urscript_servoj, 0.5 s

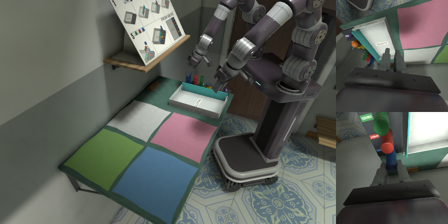R joints -12 23 13 114 -48 23 94, 472 -165 112, 30 -23 -93, 62 79 0, 31. L joints 12 11 10 109 29 48 -95, 441 188 216, 16 -34 -93, 90 45 -1, 15. Torso joints 658. Base. Camera 794 890 704, -13 -76 -64, -98 18 -1
servoj([-0.2124, 0.4066, 0.2206, 1.9812, -0.8369, 0.3966, 1.6355]) # right
rq_move(172) # right
servoj([0.2139, 0.2005, 0.1736, 1.8983, 0.5111, 0.8436, -1.6612]) # left
rq_move(214) # left
set_torso([0.658])
set_base([0.000, 0.000, 0.0000])

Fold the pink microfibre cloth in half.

servoj([-0.2164, 0.3969, 0.2084, 1.9891, -0.8114, 0.4083, 1.6115]) # right
rq_move(126) # right
set_base([0.000, 0.000, 0.0001])
